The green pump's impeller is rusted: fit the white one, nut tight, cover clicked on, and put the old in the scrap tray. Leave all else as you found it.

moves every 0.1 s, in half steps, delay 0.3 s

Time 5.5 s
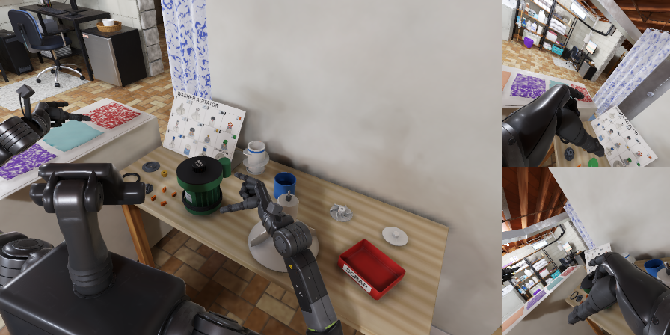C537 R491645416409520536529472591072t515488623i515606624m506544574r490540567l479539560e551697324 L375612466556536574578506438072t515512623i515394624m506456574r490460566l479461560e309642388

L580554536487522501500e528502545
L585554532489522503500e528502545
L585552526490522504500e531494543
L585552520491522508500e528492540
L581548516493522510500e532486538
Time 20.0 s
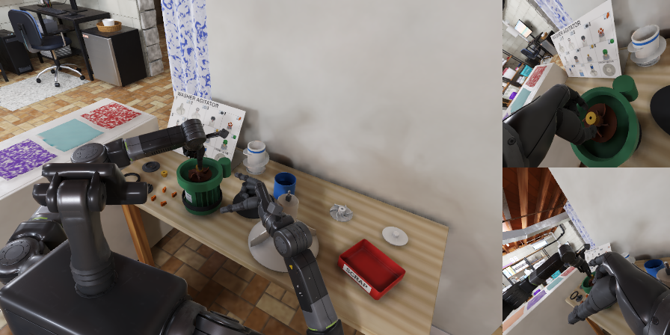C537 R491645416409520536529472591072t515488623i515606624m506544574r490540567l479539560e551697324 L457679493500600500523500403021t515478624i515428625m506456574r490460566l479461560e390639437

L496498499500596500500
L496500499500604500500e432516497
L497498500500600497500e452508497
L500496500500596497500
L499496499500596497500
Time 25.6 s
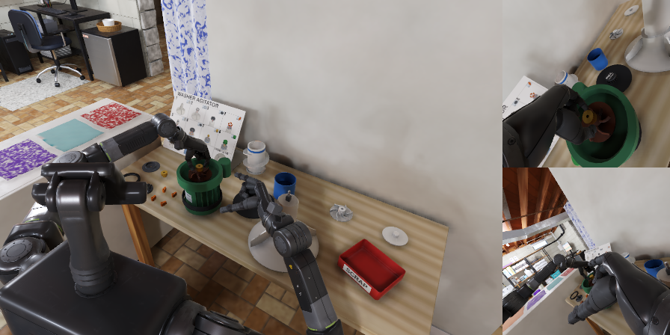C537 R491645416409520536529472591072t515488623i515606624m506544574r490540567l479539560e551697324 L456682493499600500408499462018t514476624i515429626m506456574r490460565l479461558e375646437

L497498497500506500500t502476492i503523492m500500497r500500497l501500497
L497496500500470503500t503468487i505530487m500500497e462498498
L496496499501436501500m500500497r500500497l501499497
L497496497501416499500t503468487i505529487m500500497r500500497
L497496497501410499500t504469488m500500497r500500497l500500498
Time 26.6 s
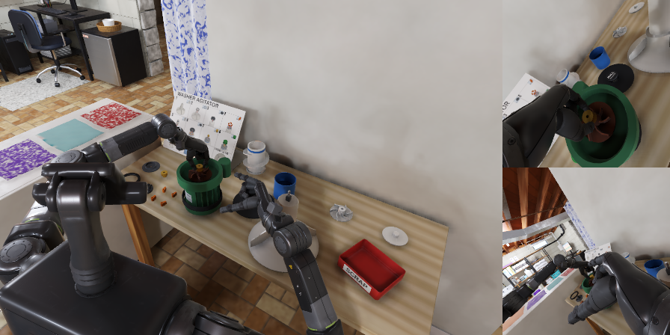C537 R491645416409520536529472591072t515488623i515606624m506544574r490540567l479539560e551697324 L456682493499600500417499444008t513470624i517436625m506456568r490460560l479460554e373644436

L501498499500388500500i502519493m500499498r500499499l500499499e578478502
L500498500500384500500t504482494i503517494r500499499
L499498499501386501500t504480494i503518494r500499499
L500498497501406501500t504478492i503519493r500499499
L501498499499434501500t503475491i503521492r500499499
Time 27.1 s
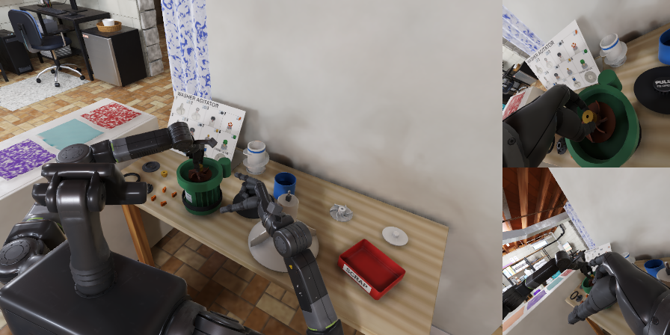C537 R491645416409520536529472591072t515488623i515606624m506544574r490540567l479539560e551697324 L456682493500600499494499400009t515471624i515436625m506456564r490459557l478459551e381638437

L499498499499464501500t504475491
L499496499t504473491i504523491
L499498499500498500500t505474491e507492499
hold
Lt505476492i504521492
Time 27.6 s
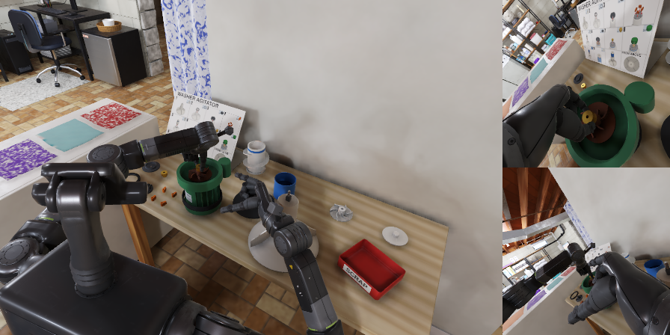C537 R492645416409520536529472591072t515488623i515606624m506544574r490540567l479539560e551697324 L456682493500600500561500421010t515471624i515437625m506455563r490457556l478458551e402638435

Lt503480494i503518494
L499498499499512499500t501492498i501508498
L500498500499530499500t499500500i499500500
L500498500499562499500t500501500i500499500
L499498499500592500500t500502500i500499500
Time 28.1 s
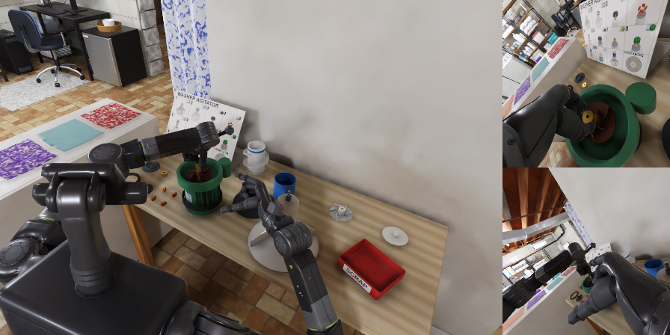C537 R491645415409520536529472591072t515488623i515606624m506544574r490540567l479539560e551697324 L456682493499600500562500421010t515471624i516437625m506455563r490457556l478458551e402637435

L496498499500610500500t500502500i500499500e394506506
L496498499499614499500t499504500i500497500m500500501r500500501
L496498499499610499500t499505500i500495500m500500502r500503503l500500503
L497498497500602497500t500504500i500497500m500501507r500502506l501502505e446514497
L499498499500596497500t500501500i500498500m500500506r500501504l500501503
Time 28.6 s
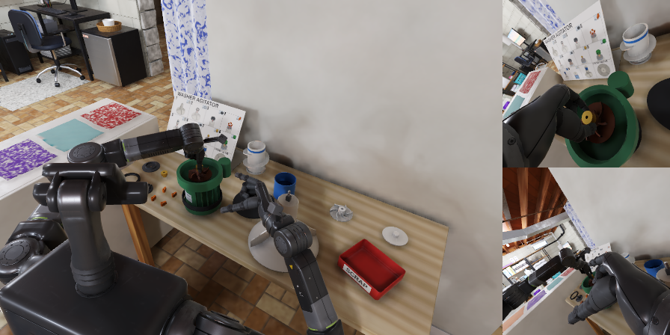C537 R491645416409520536529472591072t515488623i515606624m506544574r490540567l479539560e551697324 L457682494499600500504500400014t516474625i515434625m506455563r490457556l478458551e385638437

L499496499500592497500m500499505r500500503l501502505
L499500499500590497500t500496500i500502500m500500506r500500505l501501505
L499498501501590499500t500494500i500506500m500501505
L500498500500590500500t500494500
L500498497500586500500t500495500i500506500
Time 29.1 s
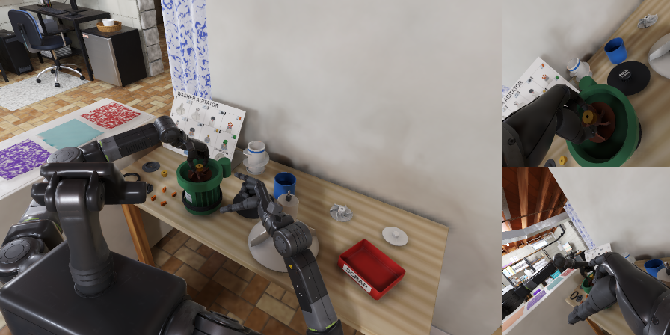C537 R491645416409520536529472591072t515488623i515606624m506544574r490540567l479539560e551697324 L456682493499600500423499436021t515478625i515429626m506455570r490460561l478460556e372642436

L500498497501570499500t500493498i501507498m500500499l500500499
L499498496500540500500t501481494i503519494m500500497r500500498l500500497
L497496497500502500500t503471488i505528488r500500497
L497496497501466501500t503470487i505529487m500500497l501500497e455498503
L497496497501434501500t503468487i505530487m500500497r500500497
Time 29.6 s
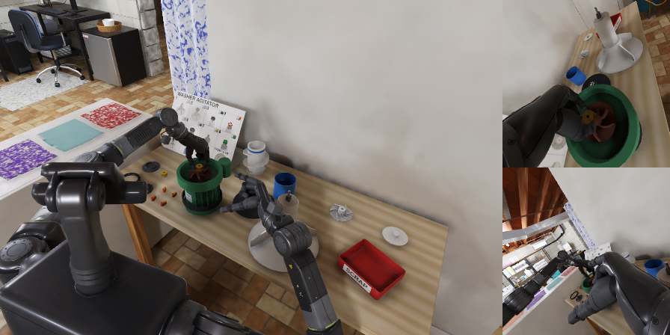C537 R491645416409520536529472591072t515488623i515606624m506544574r490540567l479539560e551697324 L456682494500600500400500509010t516471624i515435625m506456574r490460566l479461559e390645437

L497494497500416500500t503469487m500500497r500500497l501500498
L499496499501412499500t504470488m500500497l500500498
L500496497501410499500t506473489i502527488m500500497r500500497l500500498e462472496
L500496497501408499500t507475491i501524490m500500497l500500498
L500496497500406500500t508477492i501522491m500500497r500499497l500499498
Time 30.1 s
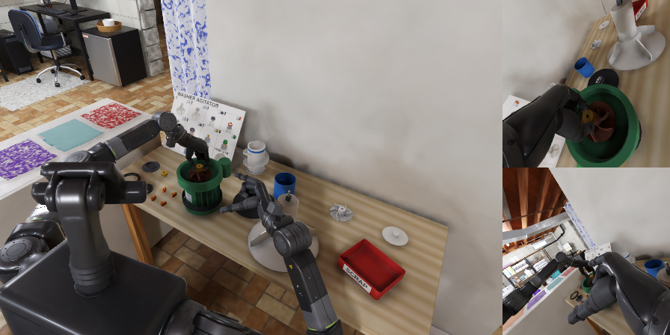C537 R491645416409520536529472591072t515488623i515606624m506544574r490540567l479539560e551697324 L456682494499600500404499472008t513469624i518436625m506456569r491460561l479461556e377645437

L499496499500402500500t507478493i502521493m500500497l500499498
L500496497500394500500t505480494i503519494m500499498r499499498
L501496499501388501500t503481494i501518494r499499499l500499499
L503496500501386501500t503483495i501517495m500499499
L501496499501386501500t503485496i502514496r500498499l500499499
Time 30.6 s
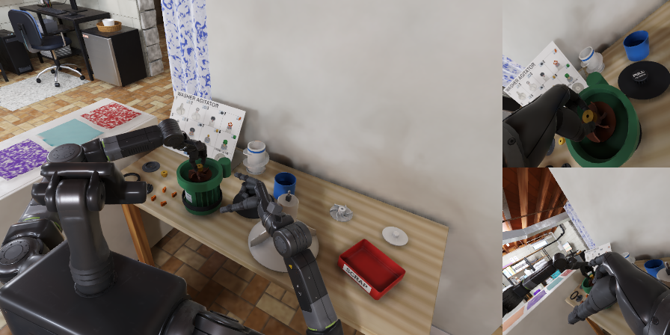C537 R491645416409520536529472591072t515488623i515606624m506544574r490540567l479539560e551697324 L456682494500600499457499410009t516470624i516436625m506456564r491459557l479460552e374638436

L501496499501408501500t503486496i502512496
L501496499500438503500t502489497i501509497
L499496499499480501500t501496499i500503499r500501500e527494493
L499496499500520500500t501500500i500500501l500500501
L497496500500562500500t501502500i500499500
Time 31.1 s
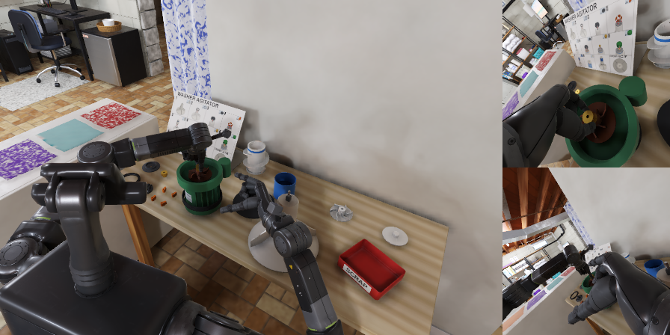C537 R491645416409520536529472591072t515488623i515606624m506544574r490540567l479539560e551697324 L456682493500600500554500416010t515471625i515436625m506455563r490457556l478458551e400637435

L497498500500596500500t501502500
L496500499500612500500t500503500i500499499e397508506
L497498497500614500500t500505500i500495500m500500501r500500501l501501501
L497496497500608500500t499505500i500494500m500501505r500501502l500500501
L499498499499602499500t500503500i500497500m500501506r500501506l501502503
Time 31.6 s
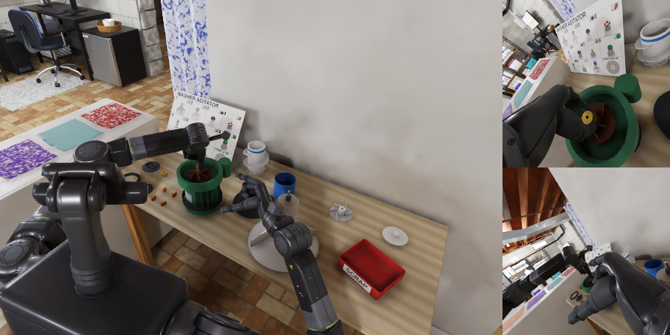C537 R492645416409520536529472591072t515488623i515606624m506544574r490540567l479539560e551697324 L456682494500600500523500403014t515473625i515434626m506455562r490458556l478458551e389636436

L497498500499596499500t500500499m500500506r500501504l501503504
L499498501500592497500t500499500m500500506l501501505e492522500
L500498500500590497500t500497500i500502500m500500506r500500505l500500505
L499498499501588499500t500496500i500505500
L499498499500590500500t500495500i500505500
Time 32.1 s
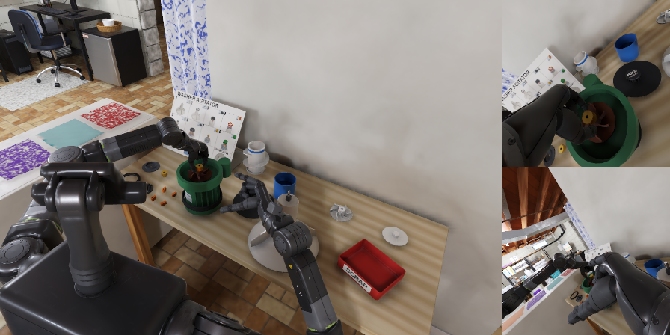C537 R491645416409520536529472591072t515488623i515606624m506544574r490540567l479539560e551697324 L456682493499600500427499431020t515478624i515429625m506456569r490460561l479461555e372642436

L499498499500584500500t500496500i500505500
L500498497500568500500t500496500i500505500
L500498497500538500500t500497499i501505499
L497496497500500500500t501485496i503516495m500500498r500500498l500500498
L496496499501462501500t502473490i504526489m500500497r500500497l501500497
